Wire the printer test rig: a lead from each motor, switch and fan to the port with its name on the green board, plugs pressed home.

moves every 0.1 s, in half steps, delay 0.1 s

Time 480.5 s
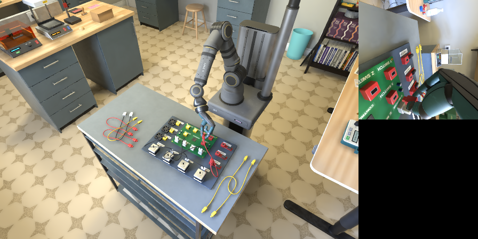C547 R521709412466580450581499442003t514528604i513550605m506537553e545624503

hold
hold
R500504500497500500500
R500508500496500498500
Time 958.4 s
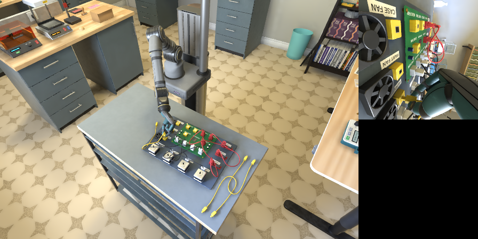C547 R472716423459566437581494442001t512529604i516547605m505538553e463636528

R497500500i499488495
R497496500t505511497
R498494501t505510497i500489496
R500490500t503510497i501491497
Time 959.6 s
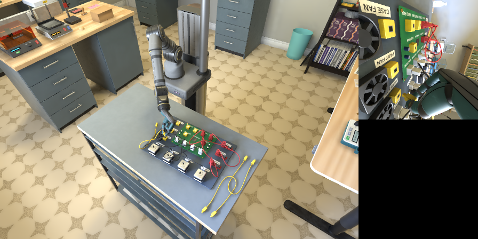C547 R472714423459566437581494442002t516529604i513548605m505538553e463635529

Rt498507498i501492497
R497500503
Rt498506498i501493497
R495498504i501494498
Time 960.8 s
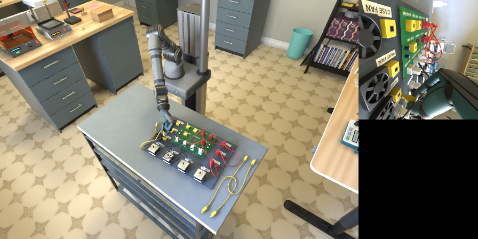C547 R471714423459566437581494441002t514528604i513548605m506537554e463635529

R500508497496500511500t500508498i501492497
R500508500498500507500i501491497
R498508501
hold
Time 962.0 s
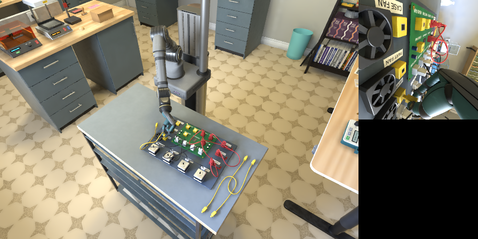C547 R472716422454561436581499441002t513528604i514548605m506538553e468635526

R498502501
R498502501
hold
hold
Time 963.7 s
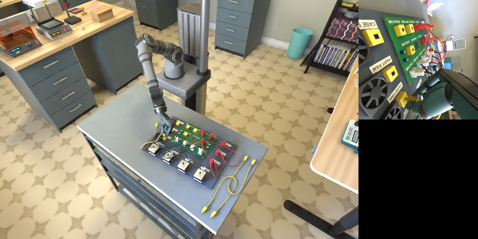C547 R472717422470586459580500440002t513528604i513548605m506538553e447646526

R496498498523500484500i502490497
R495498497532500476500
R495498497534500475500
R496498498534500475500t500510497i501489496
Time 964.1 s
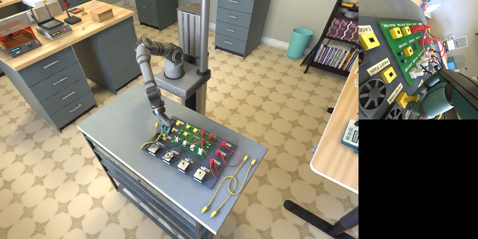C547 R472717422477592469580500440002t513529604i514548605m506538553e445651524

R496500498531500478500
R497500500521500485500
R498500501511500491500
hold
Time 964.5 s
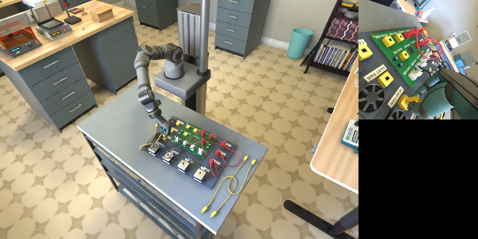C547 R471717422490599487580500440002t512529604i513548605m506538553e445658519

hold
hold
hold
R498500501500496500500t503516494i503484493
R498502501500492500500t503520492i504479490
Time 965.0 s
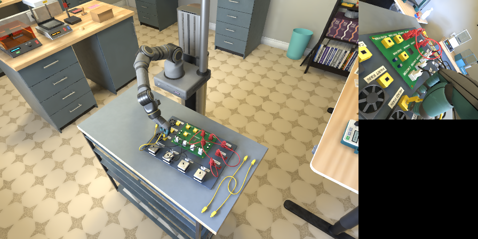C547 R472717422491599488580500440002t511529604i513548605m506538553e445659518

R501504502500488500500
R501504502500488500500
Rt504520492
R498504501
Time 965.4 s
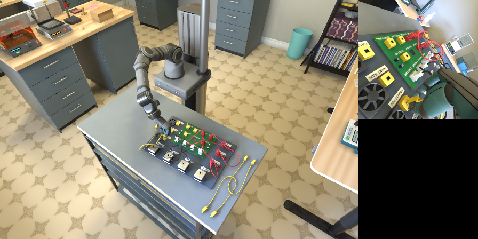C547 R472717422492599488583500445001t510530604i514547605m506538553e445661517

hold
hold
R498504501500486500500t504518494i503481492
R497504503500472500500t504516494i503483492
R497504503500462500500t504516495i502484493
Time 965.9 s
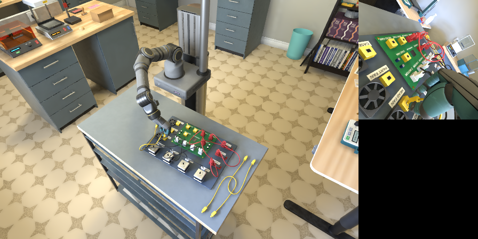C547 R472717422492599488585500447001t510530604i514547605m506538553e445662517

R498504501500462500500t504515495i503484494
R498504501500472500500i503485494
Rt504514495
hold
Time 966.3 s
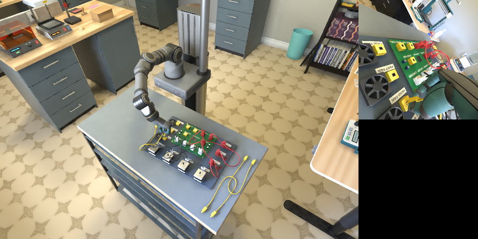C547 R472717422495599486594500467001t511529604i514548606m506538553e448667513

hold
Ri501485494
Rt503516495i502483493
R498506501501492502500t504520492i503479490
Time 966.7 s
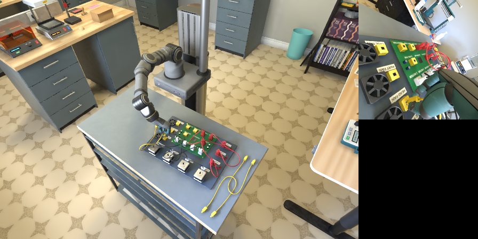C547 R472717422495599486595500469001t511529604i514548605m506538553e448668513

R498506501501484502500t504521492
R498506501500476500500
R497506503500476500500
R497506503502482499500
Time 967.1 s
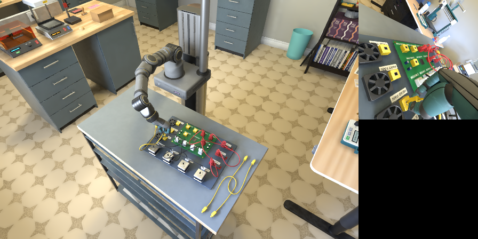C547 R472717422496599486597500476000t511530604i514548605m506538553e451670511

R498506501
hold
hold
hold
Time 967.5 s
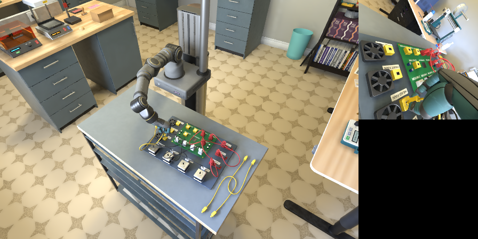C547 R472717423498599486599500484000t510530604i514548605m506538553e454672508

R497506500500488500500t505518493i503480491
R498506501500480500500t504517494i502482492
R500506503500480500500t504516495i502483493
R498506504501488502500t504515495
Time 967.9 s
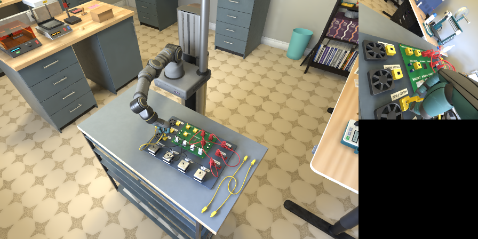C547 R472717422499599485599500489000t510530604i514548605m506538553e458675506

Ri499484493
Ri494488495
Rt508512496i495490495
Ri501486494
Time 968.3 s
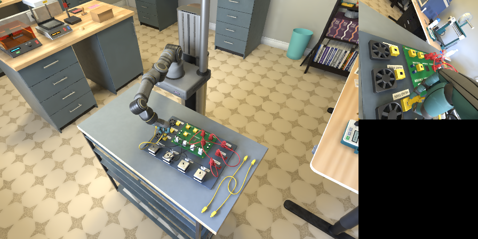C547 R472717423499599486600500494000t504531603i515546605m506538553e464678504

hold
R497504497500502500500t509513496i502488495e491500505
R497502497498508501500t509511497i502489496e463482512
R497502497498516501500t509510498i502491497e436470526
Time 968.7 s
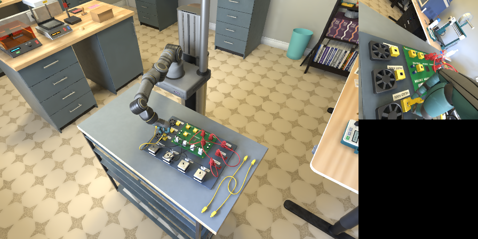C547 R472717423499599486600500494000t505530603i514546605m506538553e463678504

R497502500500528500500t508509498i501492497
R497502500499534498500i501492497
R499502498499540498500t506508498
R499502498500540500500t505508498i501493497
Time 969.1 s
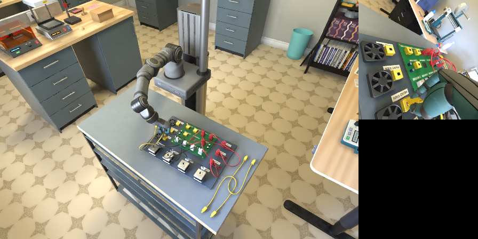C547 R472717423497599486598501481001t507529604i514546605m506538553e452672509

R500502500500540500500
R499502498499540498500t504508498i501493498m500499501
R499502498499540498500t505508498
R499502498499540498500
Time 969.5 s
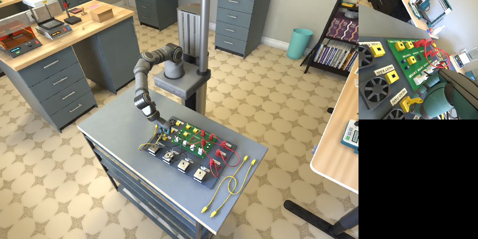C547 R472717423493599487591501458001t508528604i514547605m506538553e446665515

R499502498500536500500m500500501
R499502498500528500500
R499502498500516500500
R497502500
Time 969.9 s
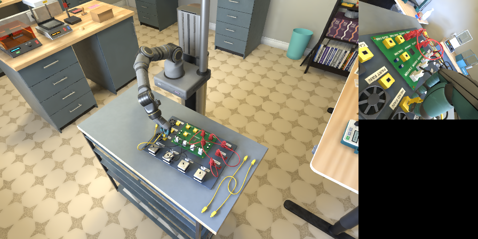C547 R472717423491599489579500439001t509528604i513547606m506537554e445660518

hold
hold
hold
hold
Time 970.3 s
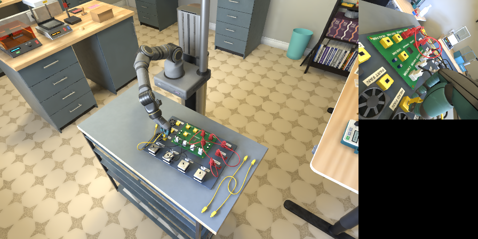C547 R472717422491599489578500437001t509528604i513547606m506537554e445659519

Rt505512497i502489496m500500501
R497502500498498501500t505517495i503483493
R497502500498496501500t505518494m500500499
R497502500500494500500
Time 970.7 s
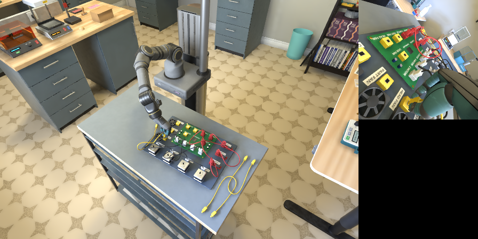C547 R472717422491599489578500437001t509529604i514547606m506537554e445659519

R497504500
hold
hold
hold
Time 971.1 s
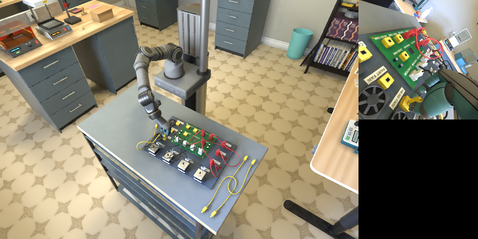C547 R472718422491599489579500439000t509529604i515547606m506537553e445660518

R497506500
hold
hold
R497504500503500497500
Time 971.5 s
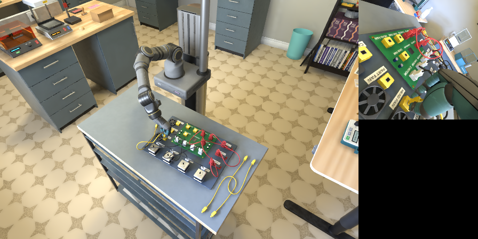C547 R472718422491599489579500439000t509530604i515547606m506537553e445660518

R496504498508500494500
R495504497514500492500
R495504497514500492500
R496504498509500492500
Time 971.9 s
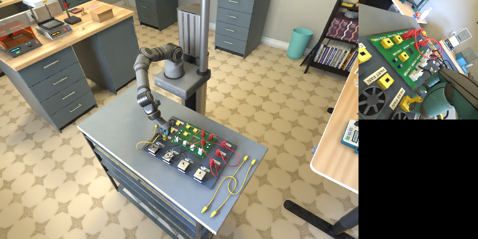C547 R472717422495600494579501439000t509530604i515547606m506537553e446663516

R496506501
hold
hold
hold
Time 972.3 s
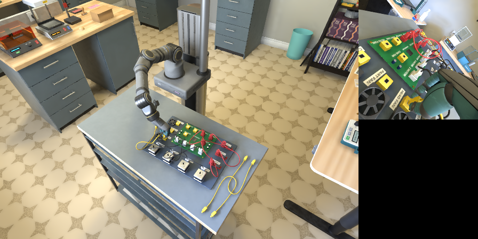C547 R472718422497600497579500439000t509530604i515547606m506537553e447664515

hold
hold
hold
hold
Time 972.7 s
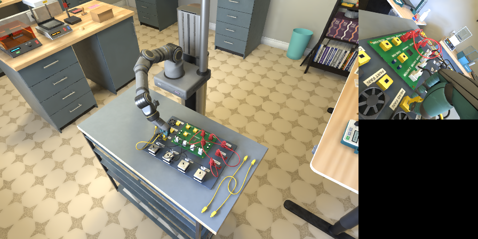C547 R472718422497600497579500439000t509530604i515547606m506537553e447664515

R498506501498510501500
R498506501497520503500
R498506501497526503500
R498506501497528503500
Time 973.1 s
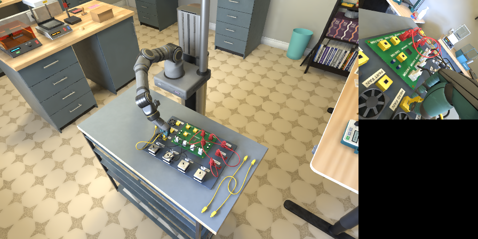C547 R472718422496600496576500435000t508530604i515547606m506537553e446662516

R497506500497526503500
R496506501498524501500
hold
R497506500500508500500
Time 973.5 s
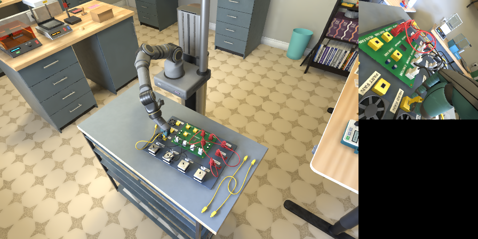C547 R472718422494600495565500424000t508530604i515547606m506537553e446657519

R497506500
hold
hold
hold
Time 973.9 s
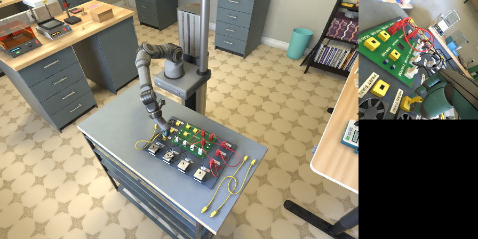C547 R472718422494600495563500422000t508530604i515547606m506537553e446656519

hold
hold
hold
hold
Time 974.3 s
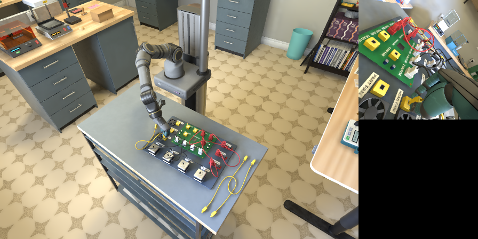C547 R472718422494600495562500422000t508530604i515547606m506537553e446656519

hold
hold
hold
hold
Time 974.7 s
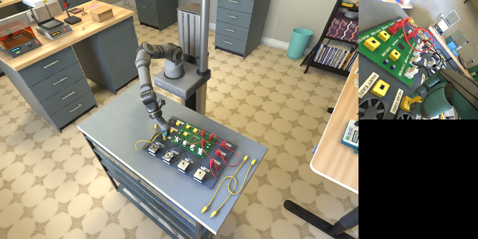C547 R472718422494600495562500422000t508530604i515547606m506537553e446656519

hold
R496504501500492500500
R496500501500484500500t506514496i501485494
R496498501500478500500t506512497i501487495
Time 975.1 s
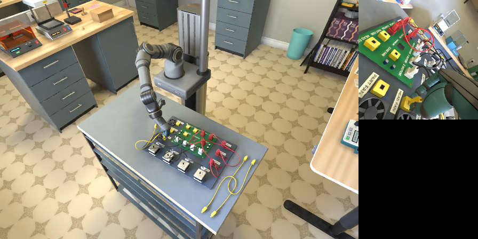C547 R472718422494600495564500423000t508530604i515547606m506537553e446657519

R497496503500478500500t506511497i502488495
R497496503500482500500i502489496
R498496501500486500500t505511497
hold
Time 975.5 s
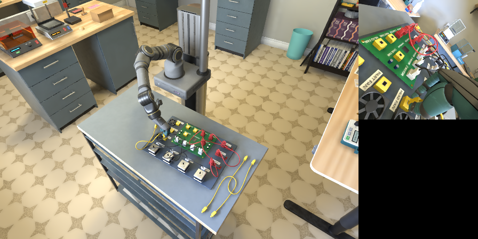C547 R472717422495600494573500431001t509529604i514547606m506537553e445659518

Rt504510497i501490496
hold
hold
Ri502490497
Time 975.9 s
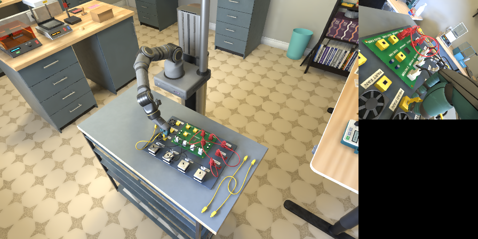C547 R472717422495600494575500434001t510529605i513547606m506537553e446660518

hold
hold
hold
R498500501502488506500t503511497i501489496
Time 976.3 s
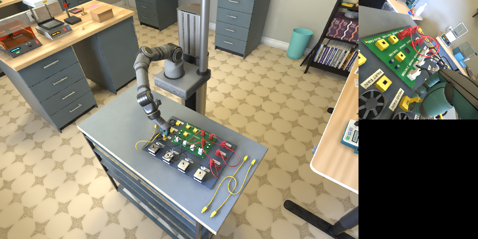C547 R472717422495600494575500434001t510529604i514548606m506537553e445660518

R501500502503478513500i501488496
R501500502502478512500
R500502503
Rt504512497
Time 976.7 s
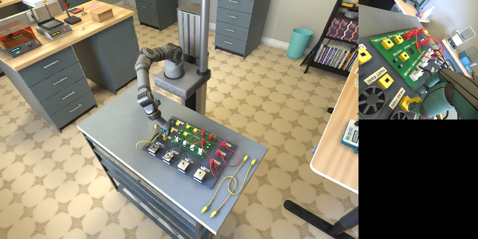C547 R472717422490599495581505441001t510529605i513548606m506537553e447661516

R498504501
R498506501
hold
R498506501
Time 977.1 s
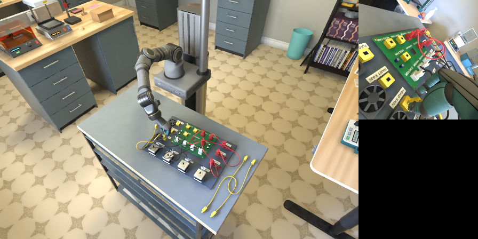C547 R472717422490599494582505442001t510529605i513548606m506537553e447661516

hold
R498506501
hold
hold
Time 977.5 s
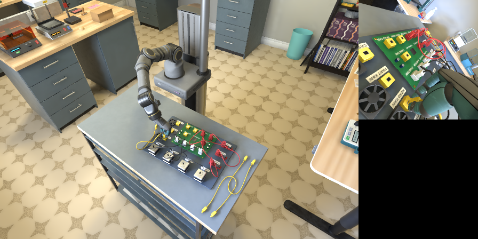C547 R472717422490599494582505442001t510529605i513548606m506537553e447661516

hold
hold
hold
hold
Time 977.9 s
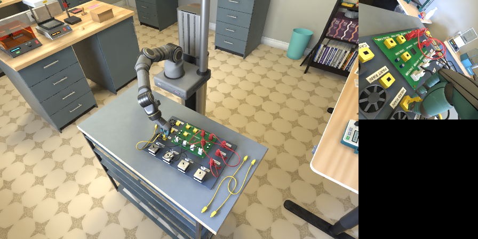C547 R472718422490599494582505442001t510529605i513548606m506537553e447661516

hold
hold
hold
hold
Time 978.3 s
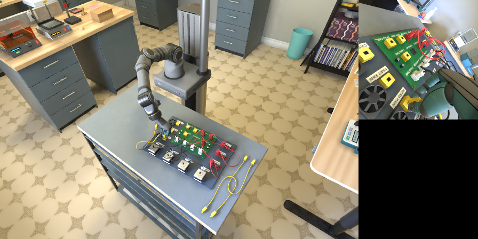C547 R472718422490599494582505442001t510529605i513548606m506537553e447661516

hold
R496506501502500496500t504514496i503485495
R496506501499500493500t504519493i503480492
R496506501498494491500t504520493i503479491
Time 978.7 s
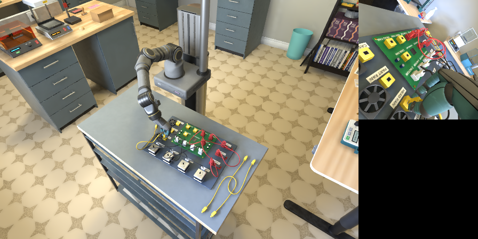C547 R472718422490599494582505442001t510529605i514548606m506537553e447662516

R496506501497490493500i502479491
R497508503499496496500
R497508503500506497500
hold
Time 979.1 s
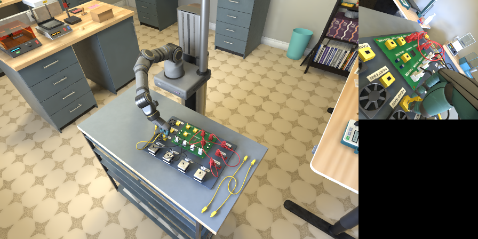C547 R472718422495600492584500445000t510530605i514547606m506537553e446663516

R497508500
hold
hold
hold
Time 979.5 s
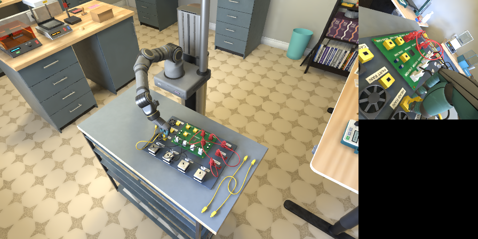C547 R472718422495600493582500442000t509530605i513547606m506537553e446663516

hold
hold
hold
hold
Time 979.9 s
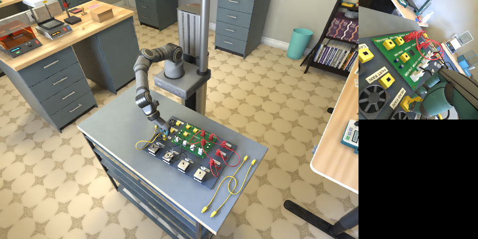C547 R472718422495600493582500442000t509530605i513547606m506537553e446663516

hold
R497508500503504500500t506523491i505476489
R497510500503508497500t506527487i506472485
R497510503502514496500t506528487i506471485
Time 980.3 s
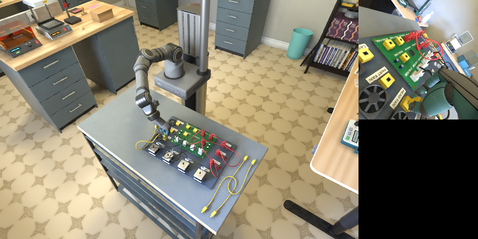C547 R472718422495600493581500442000t509530605i513547606m506537553e446663516

R497510503501516494500
R497510503500518497500
R496512501499514498500
R496512501500504500500
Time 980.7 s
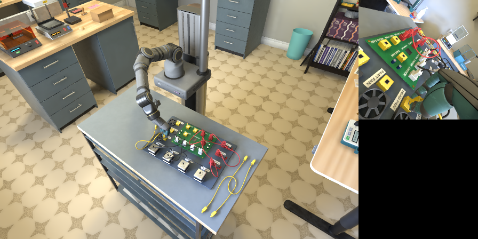C547 R472718423497600494576498435000t508531604i513547606m506537553e445661518

R496512501500490500500
R496512501503484500500
R496514501503482500500
hold
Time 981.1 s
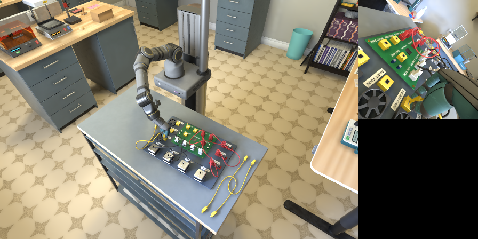C547 R472718423497600493577498437000t508531604i513548606m506537553e445661517

R496514501500494500500
hold
hold
hold
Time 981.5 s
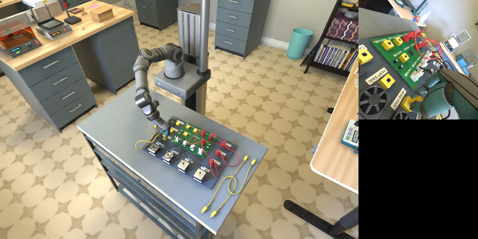C547 R472718423497600493580498441000t508531604i513548606m506537553e445663517

hold
hold
hold
hold
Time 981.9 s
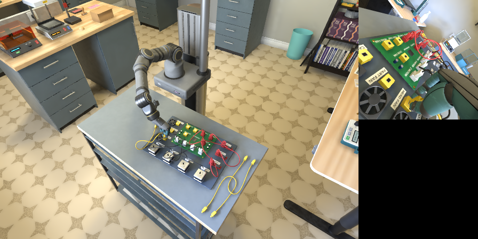C547 R472718423497600493580498441000t508531604i513548606m506537553e445663517

hold
hold
hold
hold
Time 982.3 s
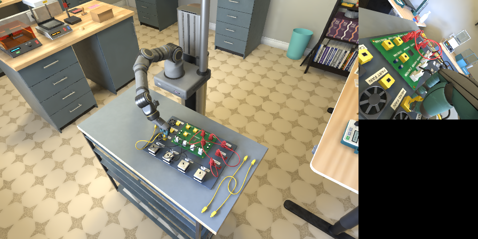C547 R472718423497600493580498441000t508531604i513548606m506537553e445663517

hold
hold
R497510500
hold
